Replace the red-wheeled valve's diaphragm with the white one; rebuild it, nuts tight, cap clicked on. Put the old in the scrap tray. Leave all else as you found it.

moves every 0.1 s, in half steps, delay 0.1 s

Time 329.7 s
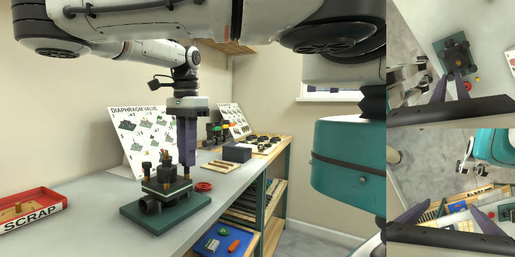C508 R607491429500600500414500449128e678448425 L494540386501600500449501586025e454471321

L498500499502618501500
L498500499502620501500e500496497
L498500499502620501500
L498500499502620501500
L498500499503620500500
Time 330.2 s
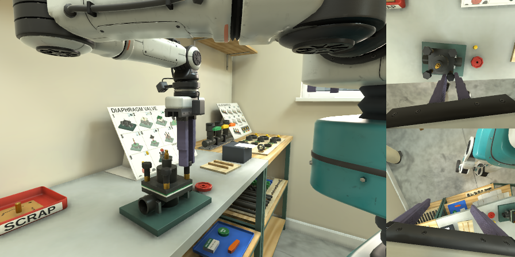C508 R607491429500600500414500449128e678448425 L494540385500600499555501583025e454471322

L500500500503620500500e501496498
L500500500503618500500
L500500500501610498510
L500500500500570500508
L500500500500516500500
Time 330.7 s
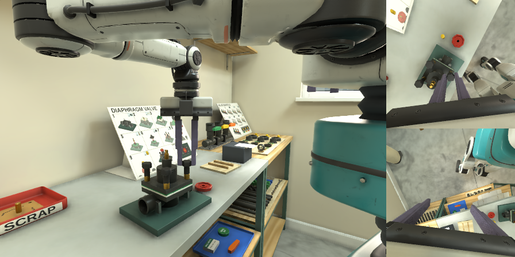C508 R607491429500600500414500449128e678448425 L494540385500600500600500494026e454471322

L500500500501452498500
L500500500501404498500e500498497
L500500500500386500500
L500500500500382500500
L500500500500380500500e500496497
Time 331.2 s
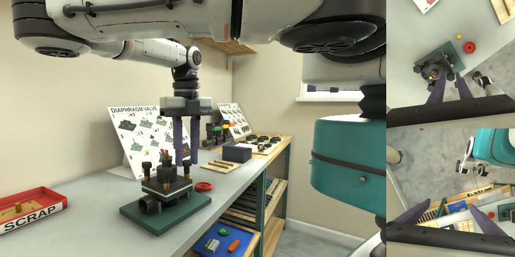C508 R607491429500600500414500449128e678448425 L494540385500600500583500556033e454471322

L500500500500380500500
L500500500500382500500
L500500500500382500500
L500500500500382500500e500494500
L500500500500380500500
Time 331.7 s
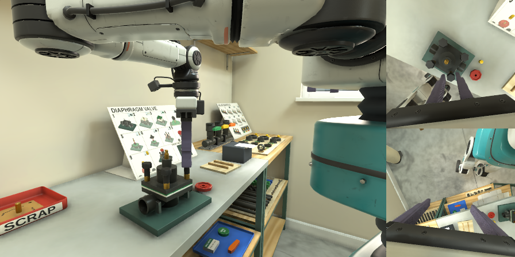C508 R607491429500600500414500449128e678448425 L494540385500600500486500599033e454471321

L500500500500380500500
L500500500501382498500
L500500500501382498500e500498497
L500500500498382499500
L502500501498382499500
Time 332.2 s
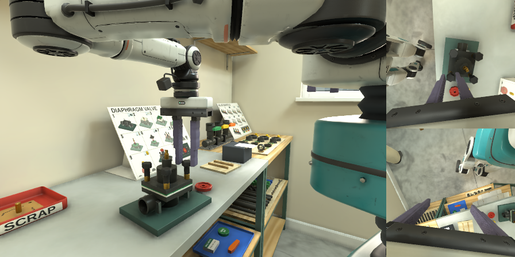C508 R607491429500600500414500449128e678448425 L494540385500600500405500531033e454471321

L500500500500380500500e500500500
L500500500500380500500
L500500500500382500500e500496500
L500500500500382500500
L500498500501382498500
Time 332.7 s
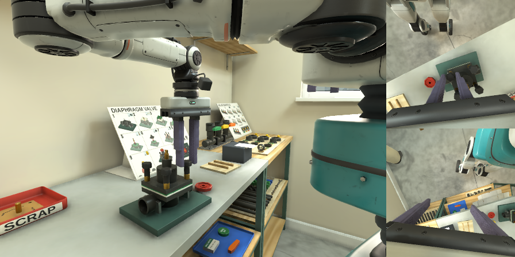C508 R607491429500600500414500449128e678448425 L494540385500600500430500428033e454471322

L500500500501380498500e500498497
L500500500500380500500
L500500500498382499500
L500500500501390498483e500498497
L500500500500430500500
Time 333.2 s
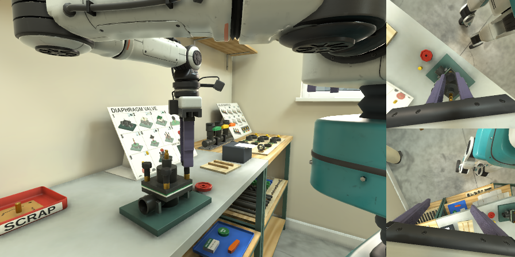C508 R607491429500600500414500449128e678448425 L494540386500600500533500406033e454471322

L500500500500472500500
hold
hold
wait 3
L500500500500550500500
L500500500500600500500
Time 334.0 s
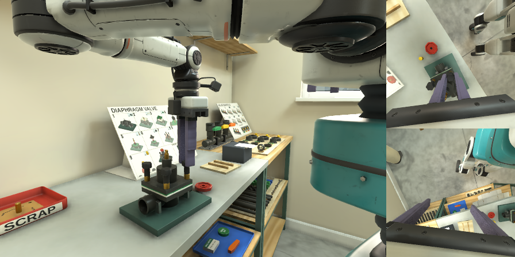C508 R607491429500600500414500449128e678448425 L494540386500600500553500415024e454470322

L500500500500618500500e498498496
L500500500500620500500
L500500500500620500500
L500500500500620500500
L500500500500620500500e500498497
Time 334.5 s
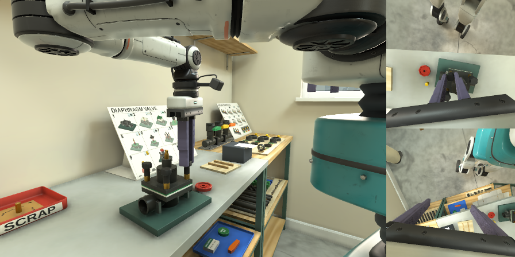C508 R607491429500600500414500449128e678448425 L494540386500600500454500411024e454471321

L500500500500618500500
L500500500500618500500
L500500500500620500500e498500496
L500500500502620501500
L500500500502620501500
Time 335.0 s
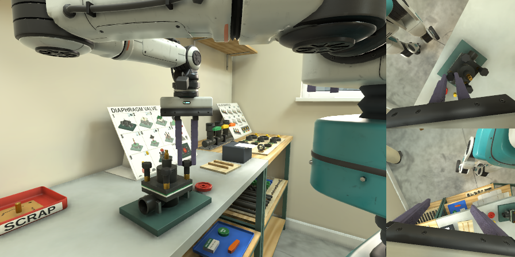C508 R607491429500600500414500449128e678448425 L494540386500600500400500503024e454471322

L498500499500620500500e500494497
L498500499500620500500
L498500499502618501500
L498500499502618501500
L498500499500620500500e500498500
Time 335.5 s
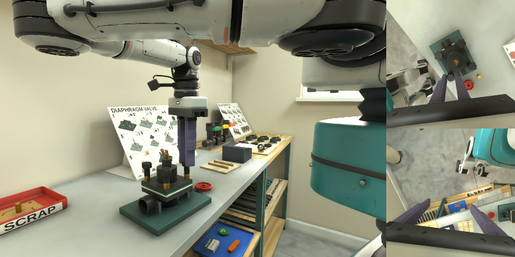C508 R607491429500600500414500449128e678448425 L494540386500600500459500591024e454471322

L498500499502620501500
L498500499502620501500
L498500499500620500500
L500500500500618500500e498498496
L500500500500618500500
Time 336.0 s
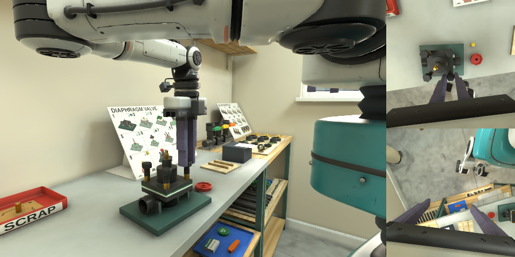C508 R607491429500600500414500449128e678448425 L494540385500600500565500576024e454471322

L500500500500620500500
L500500500500612500510e498500496
L500500500500568500508
L500500500500514500500
L500500500500454500500
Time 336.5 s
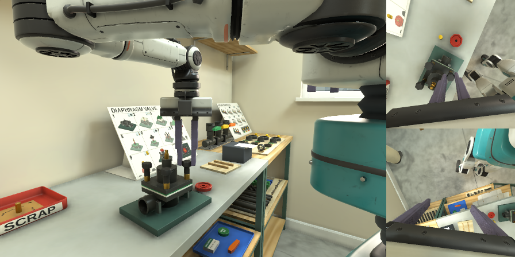C508 R607491429500600500414500449128e678448425 L494540385500600500600500491024e454471322

L500500500500406500500
L500500500500384500500e500496497
L500500500500382500500
L500500500500382500500
L500500500500380500500e500500500
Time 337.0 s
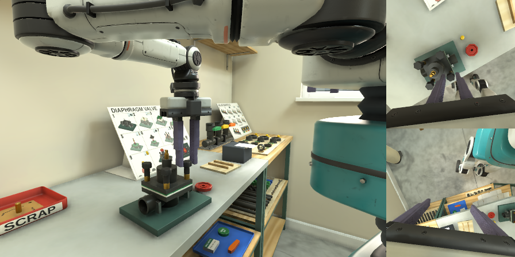C508 R607491429500600500414500449128e678448425 L494540385500600500576500565032e454471322

L500500500500380500500
L500500500500382500500
L500500500500382500500e498498496
L500500500500380500500
L500500500500380500500
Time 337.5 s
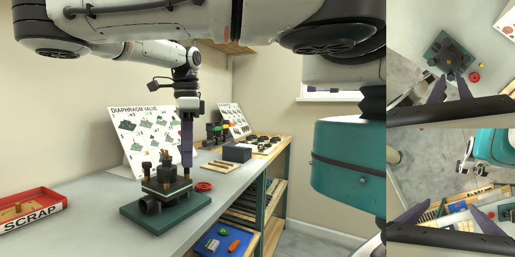C508 R607491429500600500414500449128e678448425 L494540385500600500476500597032e454471321

L500500500500382500500e500496500
L500500500500382500500
L500500500500382500500
Re498500499 L500500500500382497500e500498500
L500500500501380498500
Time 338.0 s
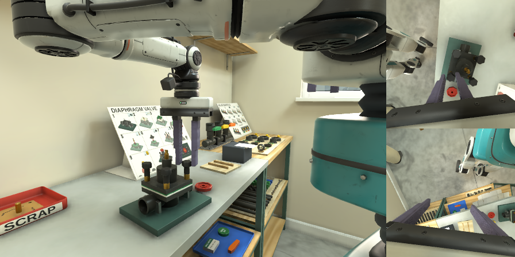C508 R607491429500600500414500449128e678448425 L494540385500600500402500521032e454471321

L500500500500380500500
L500500500498382499500
L500500500498382499500e500496500
L500500500500382500500
L500500500500382500500
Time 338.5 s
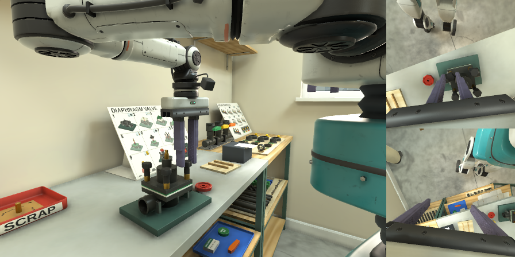C508 R607491429500600500414500449128e678447425 L494540385500600500439500421032e454471321

L500500500500380500500e500498500
L500500500500380500500
L500500500500390500483
L500500500500430500500
L500500500500472500500
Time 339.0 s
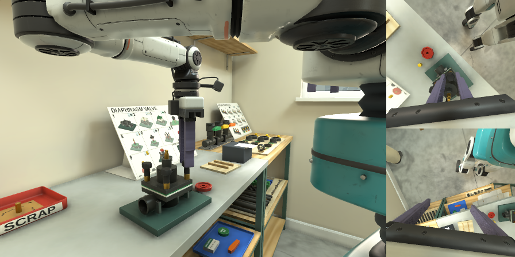C508 R607491429500600500414500449128e678447425 L494540385500600500542500409032e454471322

hold
hold
hold
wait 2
L500500500500550500500e500494497
L500500500500600500500
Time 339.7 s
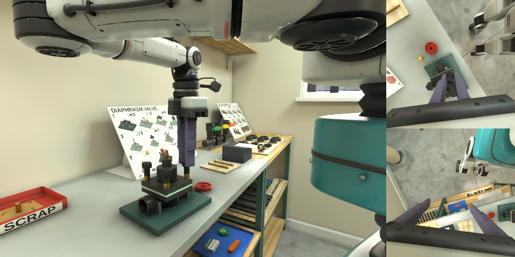C508 R607491429500600500414500449128e678447425 L494540385500600500549500413024e454471322

L500500500500618500500
L500500500500620500500
Re501500498 L500500500500620500500e500496497
L500500500500618500500
L500500500500618500500
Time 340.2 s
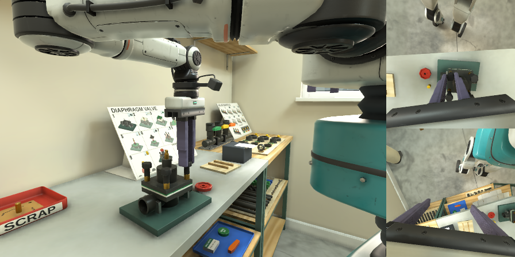C508 R607491429500600500414500449128e678448425 L494540386500600500444500417024e454471322

L500500500500620500500
L500500500500620500500e498498496
L500500500500620500500
L498500499500620500500
L498500499500620500500e500496497
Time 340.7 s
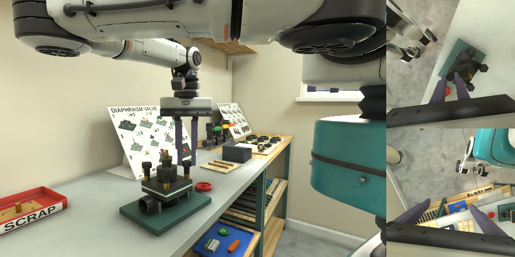C508 R607491429500600500414500449128e678447425 L494540386500600500401500514024e454471322

L498500499500618500500
L498500499500618500500
L498500499500620500500
L498500499500620500500e500500500
L498500499500620500500
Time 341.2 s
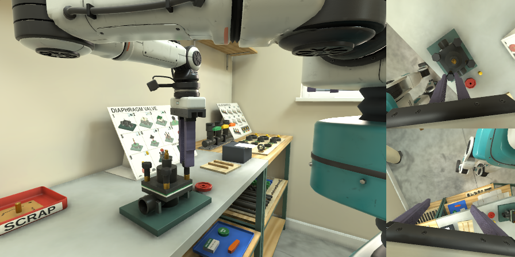C508 R607491429500600500414500449128e678448425 L494540386500600500470500595024e454471322

L498500499500620500500
L498500499500618500500e500494497
L498500499502618501500
L497500500502620501500
L497500500500620500500
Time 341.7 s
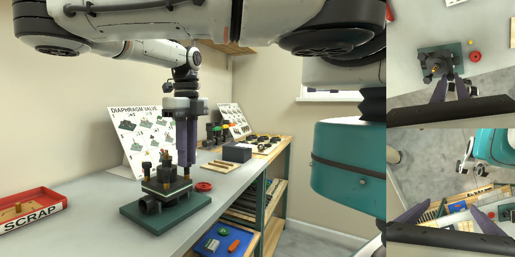C508 R607491429500600500414500449128e678448425 L494540385500600500572500569024e454471322

L499500502500620500500e498500499
L499500502500610500510
L500500500500568500508
L500500500500516500500
L500500500500454500500
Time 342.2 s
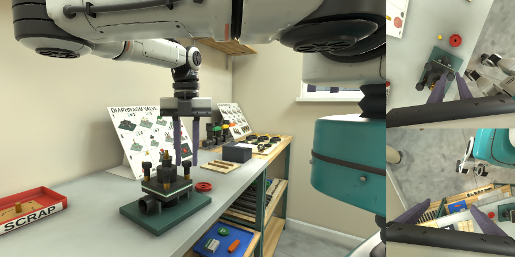C508 R607491429500600500414500449128e678447425 L494540385500600500600500490034e454471322

L500500500500404500500e501496498
L500500500500384500500
L500498500500382500500
L500500500500382500500e500496500
L500500500500382500500
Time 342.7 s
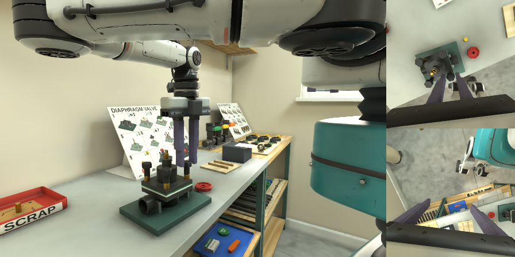C508 R607491429500600500414500449128e678448425 L494540385500600500569500573032e454471322

L500500500500380500500
L500500500500380500500
L500500500500382500500e500496500
L500500500500382500500
L500500500500382500500
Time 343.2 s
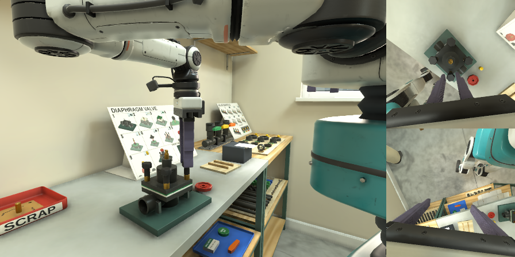C508 R607491429500600500414500449128e678447425 L494540386500600500465500594032e454471322

L500500500500382500500e500500500
L500500500501380498500
L500500500501380498500
L500500500498382499500e500496500
L500500500498382499500
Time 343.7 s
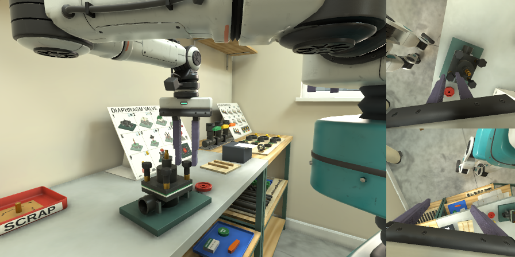C508 R607491429500600500414500449128e678447425 L494540385500600500400500509032e454471321

L502500501500380500500
L500500500500380500500e500498500
L500500500500382500500
L500500500500382500500
L500500500501382498500e500498497
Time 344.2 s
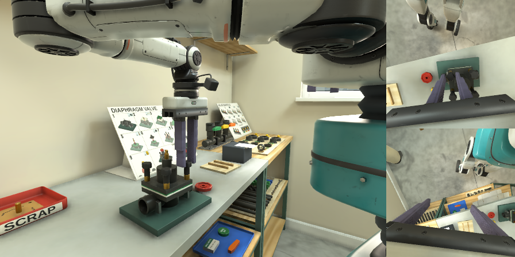C508 R607491429500600500414500449128e678447425 L494540386499600500448500415032e454471322

L500500500501382498500
L500500500500380500500
L500500500498388499483
L500500500500430500500
L500500500500474500500e498496496
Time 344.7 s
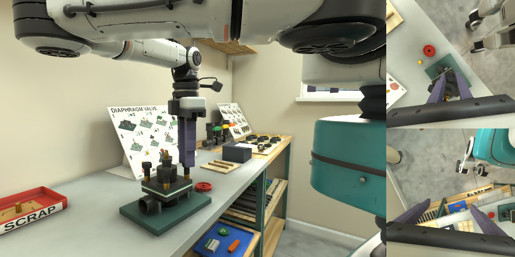C508 R607491429500600500414500449128e678447425 L494540386500600500548500412032e454471322

hold
L500500500
hold
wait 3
L500500500500548500500
L500500500500598500500
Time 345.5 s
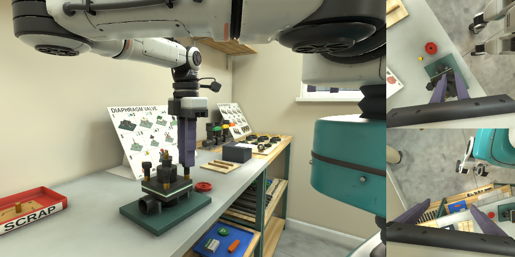C508 R607491429500600500414500449128e678447425 L494540385500600500552500415024e454471322

L500500500500616500500e498498496
L500500500500618500500
L500500500500618500500
L500500500500618500500e500498497
L500500500500618500500
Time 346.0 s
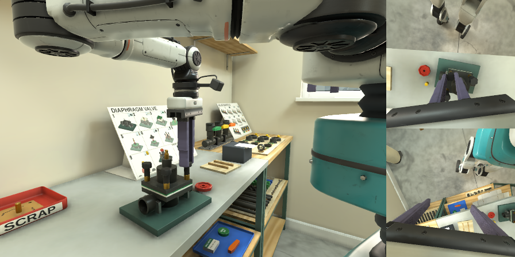C508 R607491429500600500414500449128e678447425 L494540386500600500455500411024e454471322

L500500500500620500500
L500500500500620500500
L500500500500618500500e498496496
L498500499500618500500
L498500499500618500500
